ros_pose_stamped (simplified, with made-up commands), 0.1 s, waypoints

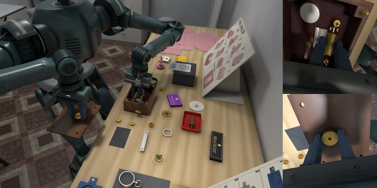R 319 -215 133, 0 -1 -100, -92 -40 0, 29. L 328 82 41, -9 -4 -99, -92 -39 10, 19. Base. Camera 804 -472 646, -48 60 -63, 77 64 2
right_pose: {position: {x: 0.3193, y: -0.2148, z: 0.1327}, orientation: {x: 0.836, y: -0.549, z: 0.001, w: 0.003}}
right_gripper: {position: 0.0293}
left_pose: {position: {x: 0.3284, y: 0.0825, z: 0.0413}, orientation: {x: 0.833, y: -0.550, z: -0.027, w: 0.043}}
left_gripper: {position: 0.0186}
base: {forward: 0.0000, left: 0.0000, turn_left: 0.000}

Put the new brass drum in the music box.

right_pose: {position: {x: 0.3191, y: -0.2144, z: 0.1331}, orientation: {x: 0.836, y: -0.549, z: 0.001, w: 0.003}}
right_gripper: {position: 0.0001}
left_pose: {position: {x: 0.3285, y: 0.0827, z: 0.0405}, orientation: {x: 0.833, y: -0.550, z: -0.027, w: 0.043}}
left_gripper: {position: 0.0286}
base: {forward: -0.0001, left: 0.0005, turn_left: 0.000}
